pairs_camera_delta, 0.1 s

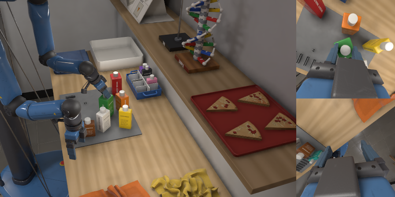R -307 215 1271, -4 80 59, -18 58 -80, 94. L -239 -28 1651, 32 56 76, 60 50 -63, 45. Base. Camera 1133, 4 -80 -59

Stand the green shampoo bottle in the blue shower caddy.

L: position x=+0 y=+0 z=+0 rotation rx=-0.1 ry=+0.1 rz=+0.0 grip=-40 | base forward=+0 left=+0 turn_left=+0.0
